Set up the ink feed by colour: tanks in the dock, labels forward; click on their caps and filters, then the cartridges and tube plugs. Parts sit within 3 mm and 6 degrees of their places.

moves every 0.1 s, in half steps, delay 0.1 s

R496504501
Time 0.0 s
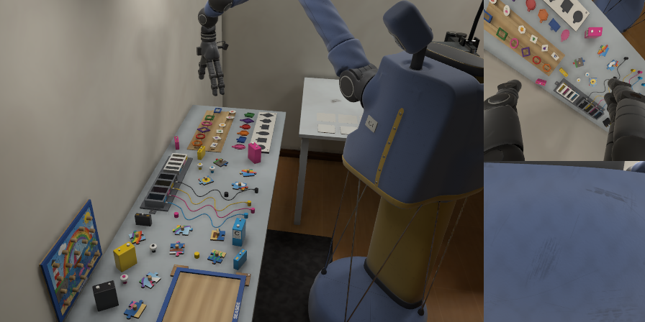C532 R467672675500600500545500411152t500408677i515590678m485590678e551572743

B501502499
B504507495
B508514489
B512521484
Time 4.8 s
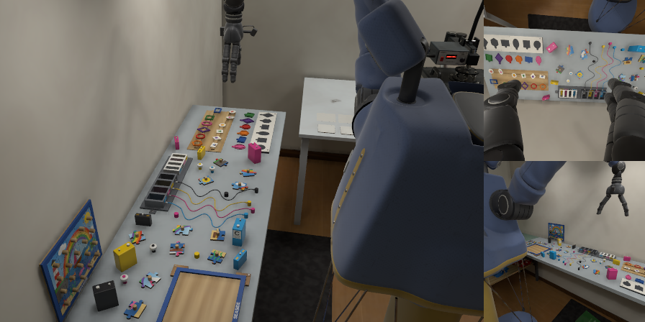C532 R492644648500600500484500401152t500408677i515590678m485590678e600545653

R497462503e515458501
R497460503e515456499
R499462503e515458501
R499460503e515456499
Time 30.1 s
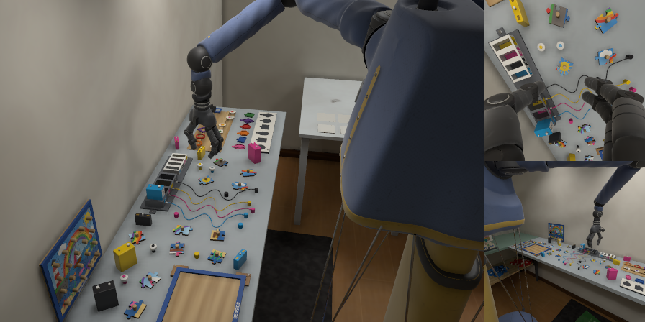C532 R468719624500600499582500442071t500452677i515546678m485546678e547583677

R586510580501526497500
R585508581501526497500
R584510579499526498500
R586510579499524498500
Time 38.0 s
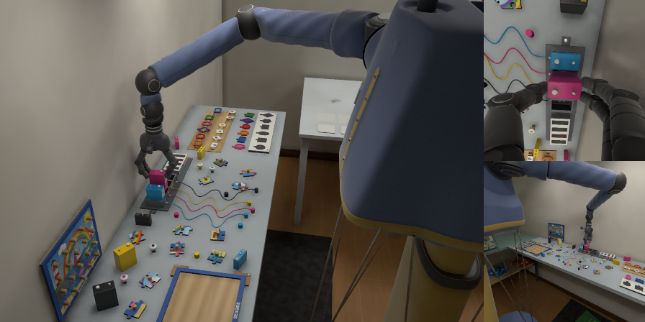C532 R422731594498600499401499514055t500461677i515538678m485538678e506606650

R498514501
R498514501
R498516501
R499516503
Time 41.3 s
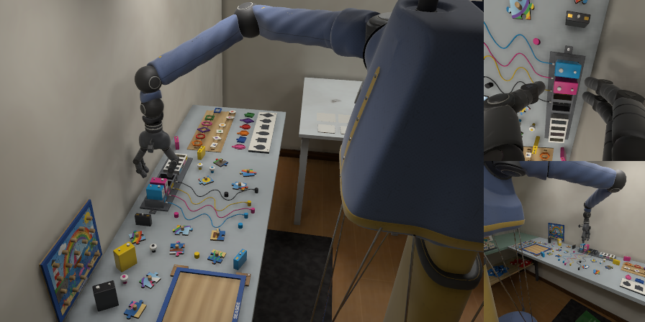C532 R424723583498600500400498504071t500453677i515546678m485546678e503602648

R504498395502470499500e449492450
R499502391502468499500e444494441
R495504392502466499500e441498433
R489502394503464501500e443496431
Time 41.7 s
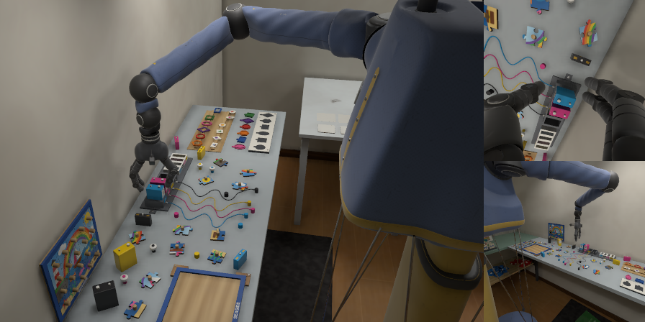C532 R424723560497600502402498481071t500453677i515546678m485546678e492602636

R487504394501464502500e444494428
R483502394501464502500
R479502395501464502500
R477502394501466502500
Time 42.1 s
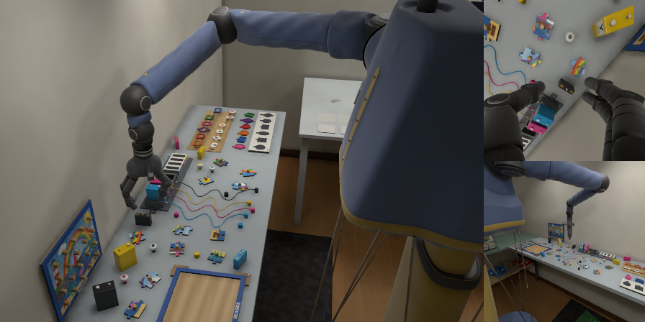C532 R422722540496600502409497459071t500453677i515546678m485546678e484601625

R475504395501468502500e448496408
R469502396501468502500e451494405
R466504400501470502500e455494403
R465520408501474502500e462504407
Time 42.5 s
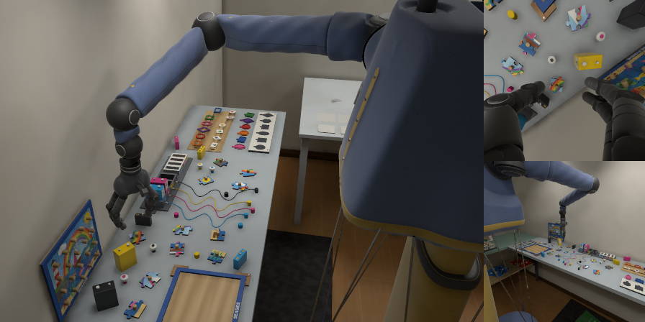C532 R415722515494600502423496436071t500453677i515546678m485546678e471601602

R469538422501478502500
R479542450501484502500
R490540478
R495526497
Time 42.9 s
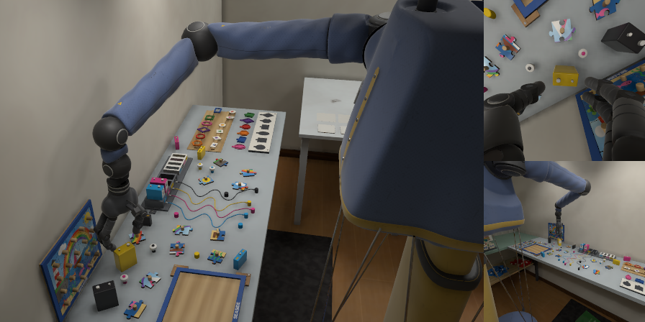C532 R411730502493600502431497428071t500453677i515546678m485546678e467605589

hold
hold
hold
hold
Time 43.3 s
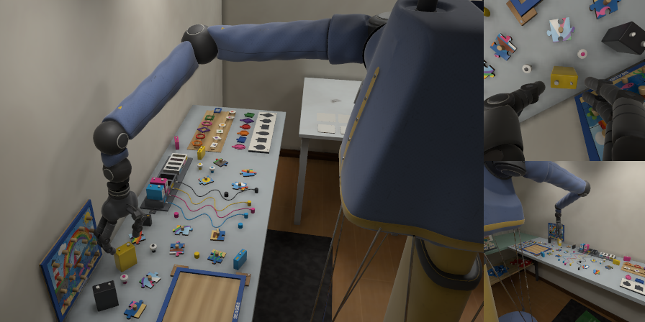C532 R411731502493600502431496428071t500453677i515546678m485546678e467606589

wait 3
R499502503
hold
R497502503
hold
R499508503
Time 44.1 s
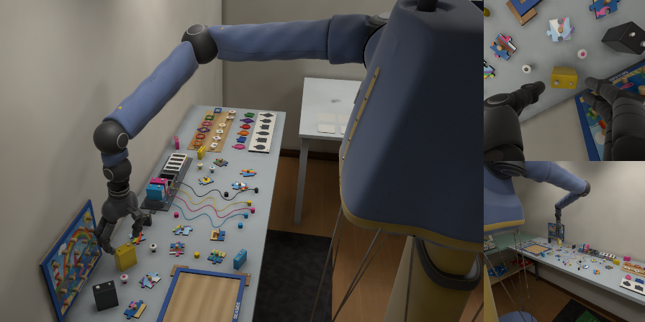C532 R410731503493600501431496428071t500453677i515546678m485546678e467606589

R499520504498500501500
R499534504
R497544505
R499544503
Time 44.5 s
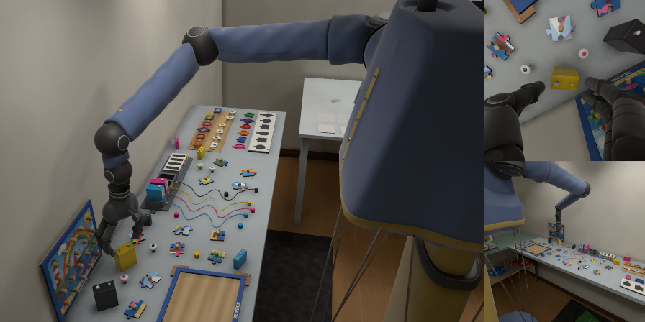C532 R411735503492600501431495428071t500453677i515546678m485546678e467610589

R499536503
R501524502
R499512503
hold
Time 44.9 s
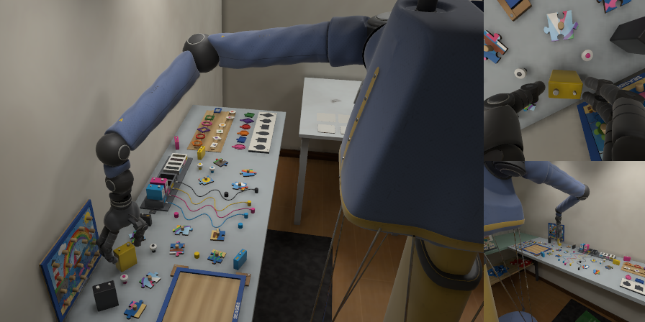C532 R411742503493600501431495428071t500453677i515546678m485546678e468613588

hold
Rt500503500i500497500m500497500
Rt500505500i500495500m500495500
Rt500505500
Rt500505500i500495500m500495500
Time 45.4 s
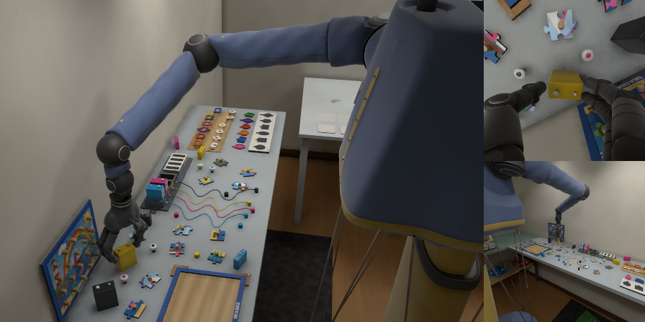C532 R411741503492600501431495428065t500456677i515543678m485543678e468613588

Rt500505500i500495500m500495500
Rt500505500i500495500m500495500
Rt500501500i500499500m500499500
Rt500505499i500496499m500497499
Rt500512497i500492498m500492498
Rt500517496i500488498m500488498
R499502503i500488498
R499490503t500516496i500487498m500487498
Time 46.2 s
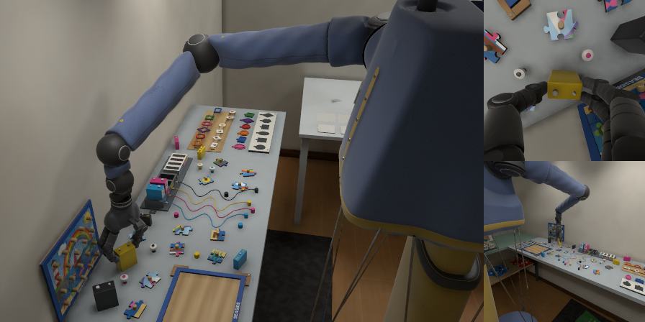C532 R411742503492600501431495428055t500461676i515539678m485539678e468613588

R499474503500502500500
R499444503500504500500
R501418504500508500500
R504398507500512500500e492432507
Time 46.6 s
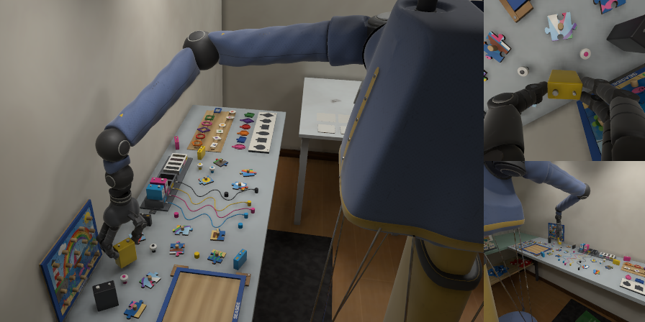C532 R411736503492600501430495429055t500461676i515539678m485538678e468610590

R510390509499514498500e491400505
R518388517499516498500e494378506
R528392526499518498500
R548414541501518497500e514410535
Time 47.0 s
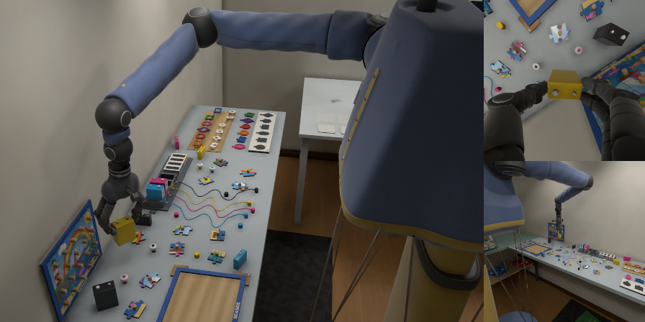C532 R413712505492600502423494436055t500461676i515539678m485538678e467591595

R564438558501520497500e522400541
R573464572499520498500e531420553
R576488586499520498500e539464571
R569500597499522496500e542492579
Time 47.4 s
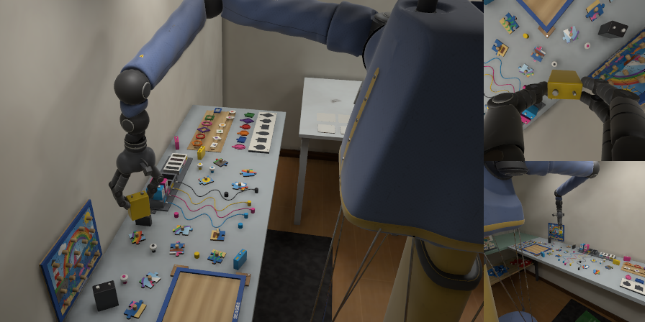C532 R428698518492600503414494449055t500461676i515539678m485538678e476573611

R555502606499522496500e547498581
R542502610499522498500e554492583
R534504613501522497500e557494582
R522500615501522497500e557494574
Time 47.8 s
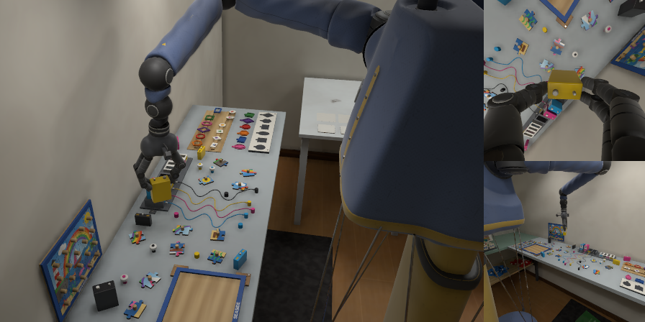C532 R439697539493600504407495463055t500461676i515539678m485538678e488572631

R515500618501522497500e561494574
R509500619499522498500e564496571
R502500618499522498500e562496564
R489500618500522500500e556496553
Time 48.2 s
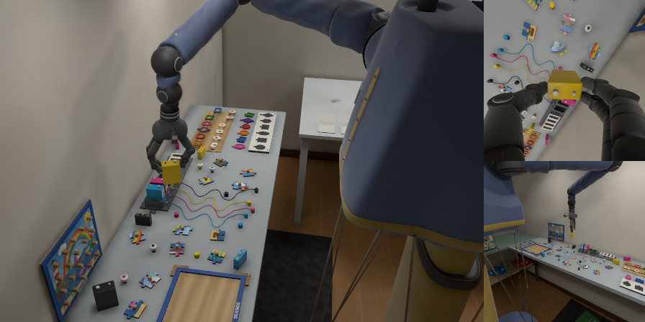C532 R442697561494600504403495477055t500461676i515539678m485538678e499573643

R476502616502522499500e549496545
R460502611502520499500e536496530
R444504603502520499500e524502521
R440526592500518500500e506510506
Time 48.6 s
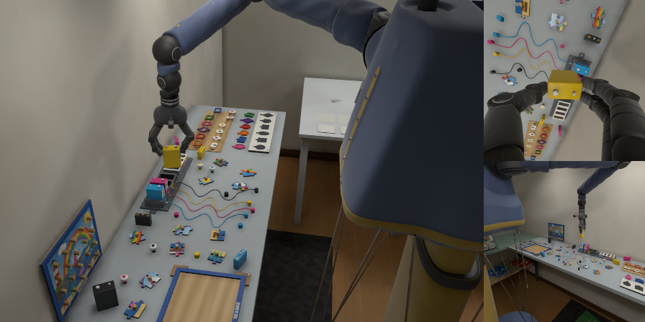C532 R437696587495600505400496494055t500461676i515539678m485538678e511573655

R443552581500518500500e499534503
R454582562503518501500
R468602543503516501500
R481608524501514502500
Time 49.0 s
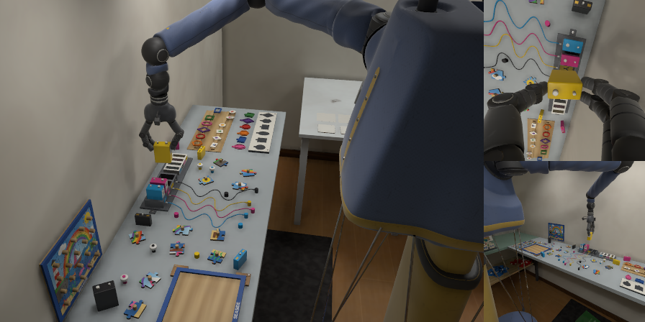C532 R427706601497600506400497506055t500461676i515539678m485538678e510580654

R490604514501512502500e485552488
R496580506e490534491
R498552501501502502500
R497526499
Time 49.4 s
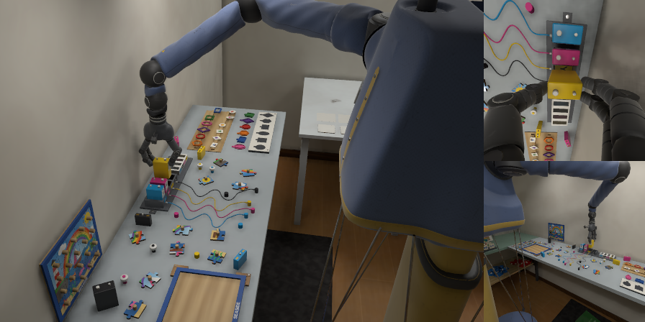C532 R424725605498600506401497514055t500461676i515539678m485538678e506591652

hold
hold
hold
R499504503
R499508503498500501500
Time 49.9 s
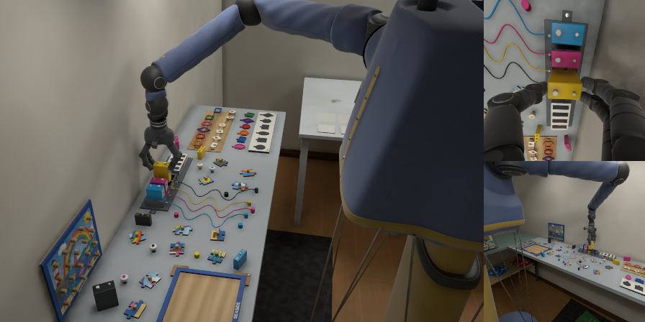C532 R424728605497600507401496514055t500461676i515539678m485538678e506593651

R499512503
R499514503497500499500
R498514501
R498516501
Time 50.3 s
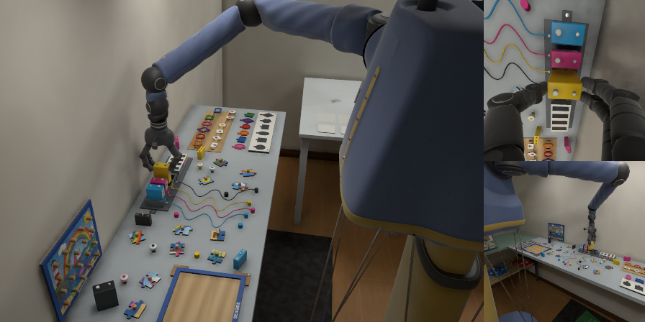C532 R424730605497600506401496514055t500461676i515539678m485538678e506594651

R499516503
R499516503
R499514503
R499514503
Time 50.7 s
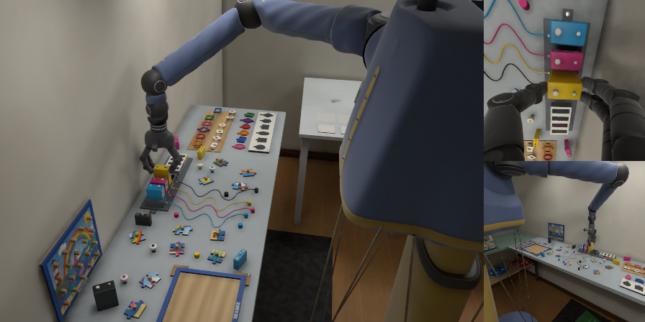C532 R424733605497600505401496514055t500461676i515539678m485538678e506596651

R499516503
R499516503
R499514503
R498514501
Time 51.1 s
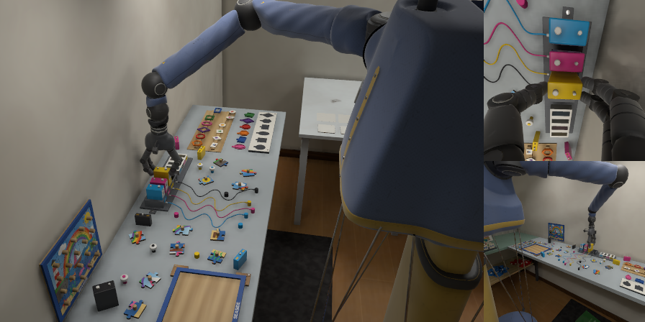C532 R424735605497600505401496514055t500461676i515539678m485538678e506597651

R498516501
R499516503
R499514503
R499514503
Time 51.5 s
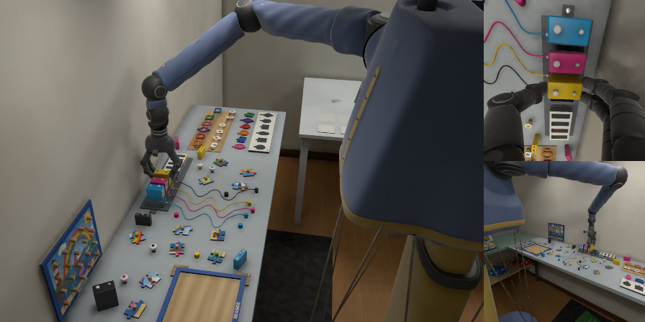C532 R424737605497600505401496514055t500461676i515539678m485538678e505599650

R498514501
hold
hold
hold
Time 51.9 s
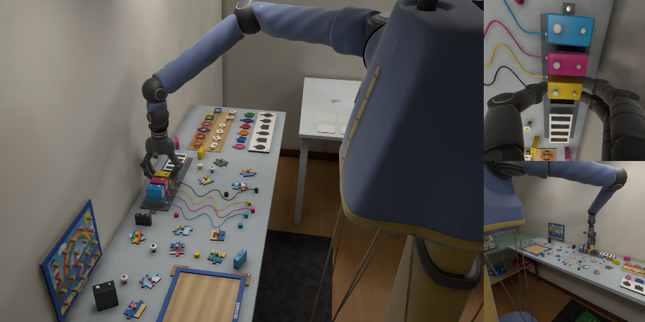C532 R424739605497600505401496514055t500461676i515539678m485538678e505600650

R499504503t500511498i500491499m500491499
Rt500503500i500497500m500497500e497490499
Rt500499500i500501500m500501500
Rt500498500i500502500m500502500
Rt500497500i500504500m500503500
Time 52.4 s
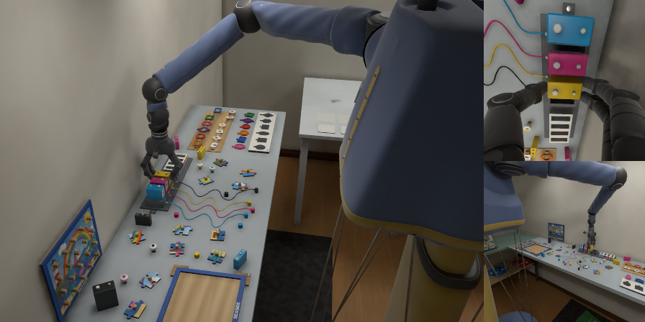C532 R424739605497600505401496514059t500459677i515540678m485540678e505599650

Rt500496500i500504500m500504500
Rt500494500i500505500m500505500
hold
Rm500503500
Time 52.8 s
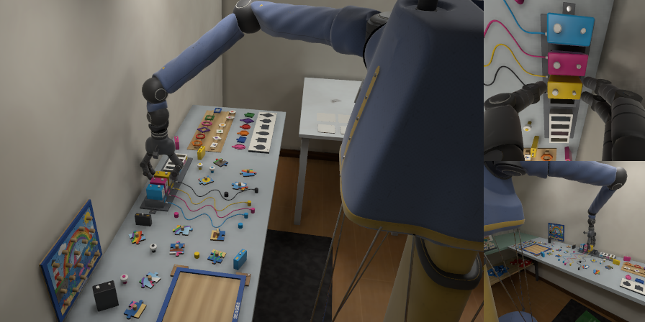C532 R424739605497600505401496514068t500454677i515545678m485544678e505599650

hold
R499500503
R499486503
R499464498500498500500
R504438486500488500500
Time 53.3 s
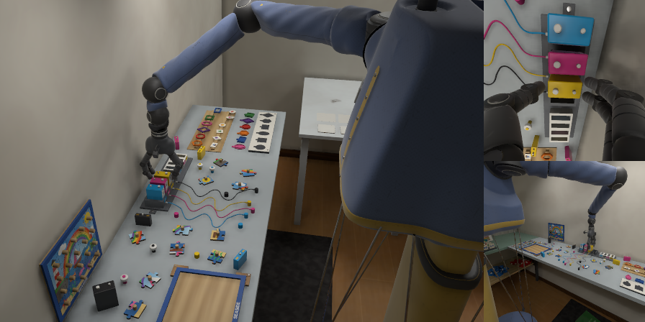C532 R424737605497600505401496514070t500453677i515546678m485546678e506597651

R512426468497474499500
R526442439496458499500e502452506
R534470414495444497500e489464493
R530492403494436496500e476478481
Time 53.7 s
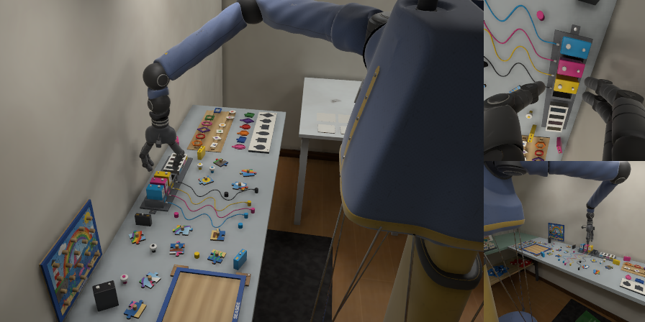C532 R427724597495600503400496496071t500453677i515546678m485546678e507590652

R520500404494434496500e469486470
R513506407494434496500e462488464
R505504408496434495500e454486457
R498502412496434495500e449488450
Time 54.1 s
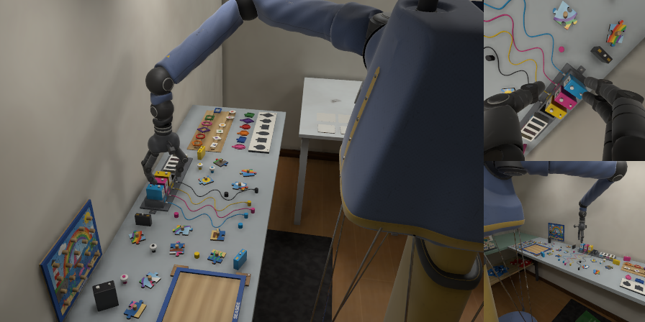C532 R433723574497600498416497446071t500453677i515546678m485546678e499587644

R494500413496436495500e448486441
R491504417496436495500e447488438
R489504419496434495500e445486430
R484500421498434494500e441478421
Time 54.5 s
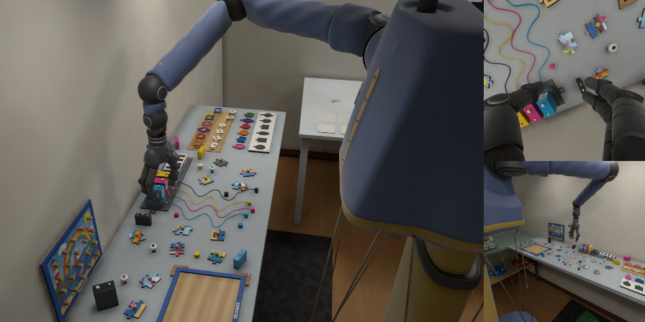C532 R432723556502600496450497413071t500453677i515546678m485546678e488584632

R486506420498436494500e441480414
R488508422500436494500
R484498423500436494500
R486502422500434494500
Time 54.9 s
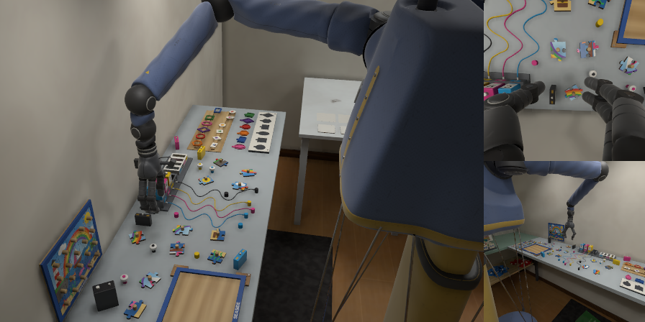C532 R430723538508600498496498400071t500453677i515546678m485546678e476581614

R484500423501434496500
R486502422503434495500e453476387
R486504420503436495500e456472376
R485502418503436495500e461474374
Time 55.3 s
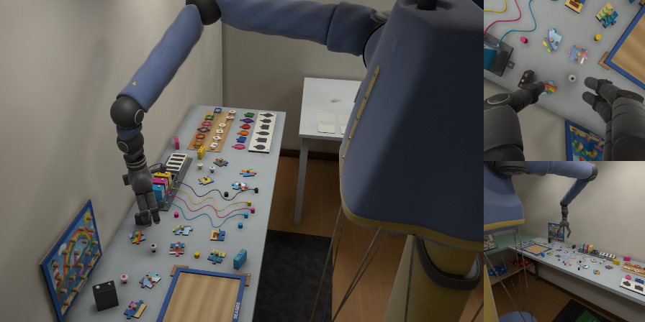C532 R427723522512599503543498410071t500453677i515546678m485546678e467577591

R483500419503436497500
R486502420505434496500
R485502418505434496500
R482502415504434499500e483506388
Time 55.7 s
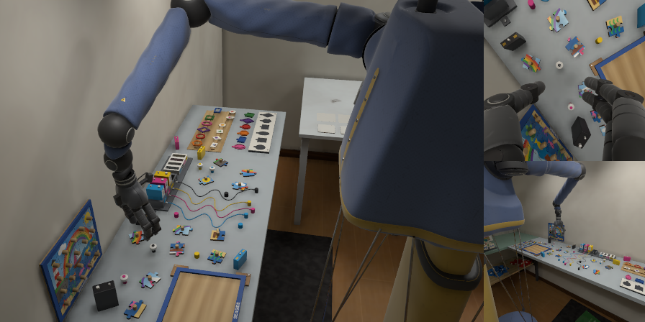C532 R424722504511599512580498440071t500453677i515546678m485546678e461573567

R477502413504436499500e488510390
R473502414506436498500e491520387
R467502410506434500500e496516383
R458504409504434501500e500524388
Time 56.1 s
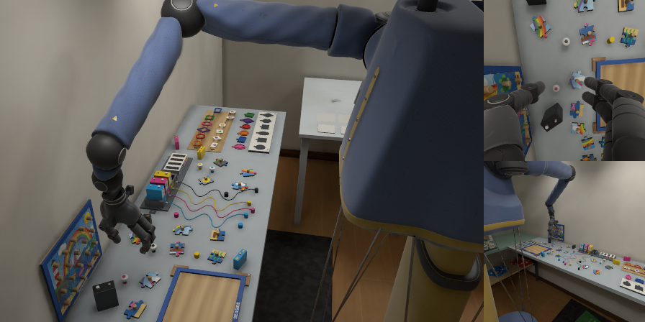C532 R419722486506598519599498483071t500453677i515546678m485546678e459577546

R448506410505436503500e505524384
R444520417505440503500e508542392
R448536429505446503500e508558406
R466544457503466501500
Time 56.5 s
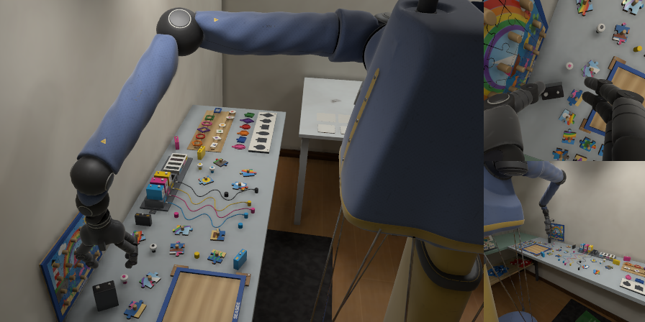C532 R408724467496597522596498528071t500453677i515546678m485546678e460585526

R486542484501484502500e504560473
R492522501
hold
hold
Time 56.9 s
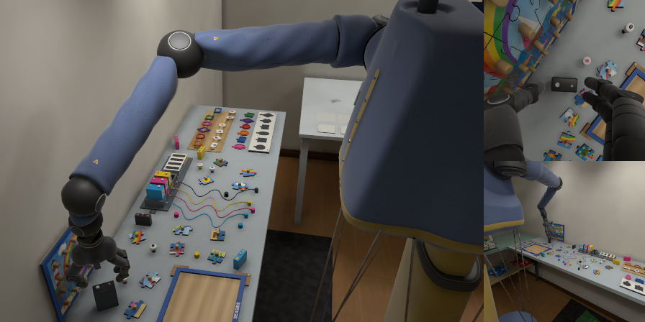C532 R405731463492597522592498539071t500453677i515546678m485546678e461592525

hold
R500516500
R499530503
R499542503
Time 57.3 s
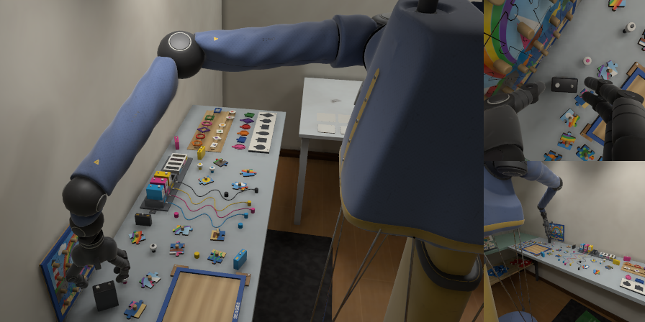C532 R405732463492597523592498539071t500453677i515546678m485546678e461594524

R497544503
R499540503
R501530502e507536489
R499516503e505526490
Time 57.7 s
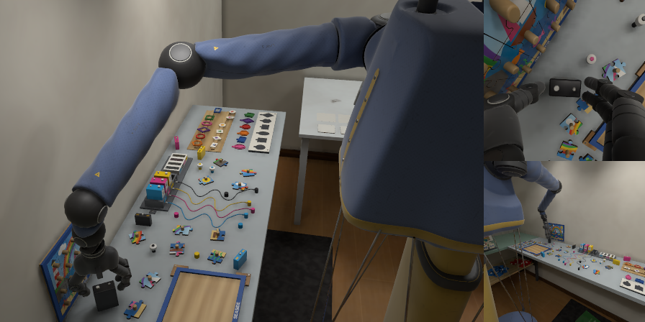C532 R405740463492597522592498539071t500453677i515546678m485546678e461599522

Re504512488
hold
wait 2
Rt500504500i500496500m500496500
Rt500505500i500495500m500495500
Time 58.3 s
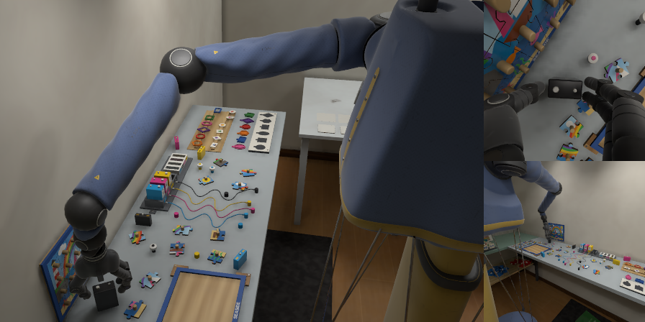C532 R405742463492597522592499539071t500453677i515546678m485546678e461602523

Rt500505500i500495500m500495500
Rt500505500i500495500m500495500
Rt500505500i500495500m500495500
Rt500505500i500495500m500495500
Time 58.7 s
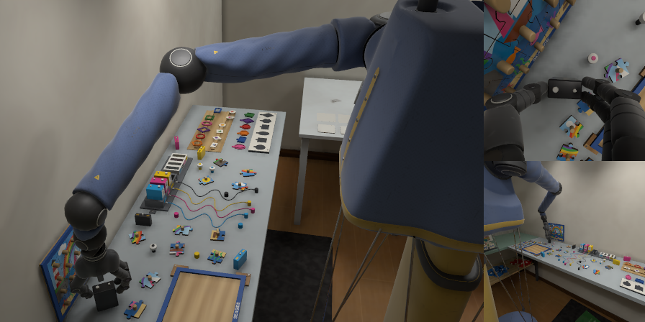C532 R405742463492597522592499539058t500459677i515539678m485539678e461602523

Rt500501500i500499500m500499500
Rt500507499i500495499m500495499
Rt500513497i500490498m500491498
Rt500517496i500487497m500488497
R499500503
R499490503t500517496i500486497m500487497
R499474503499502498500
R501446504499512498500m500487498
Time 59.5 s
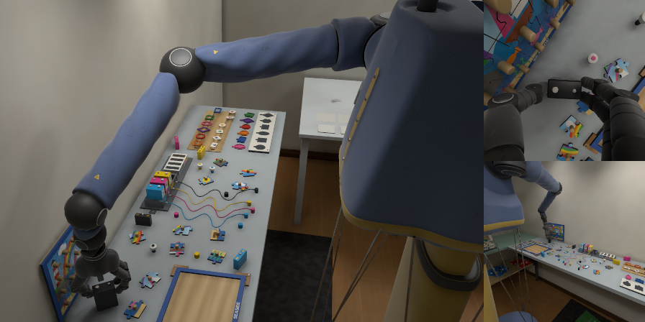C532 R405740463492597522592499539055t500461677i515538678m485538678e461600524

R504422507500522500500
R508404512500534500500
R519400519500542500500e498428507
R532406531500548500500e499402511
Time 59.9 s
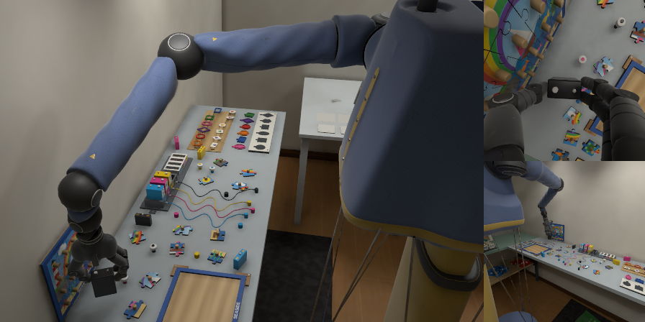C532 R406725464495597523597499525055t500461677i515538678m485538678e460593528

R549422545500552500500e501406521
R565452560499556498500e502424542
R572478575499558498500e500452563
R570496588499560496500e502466573
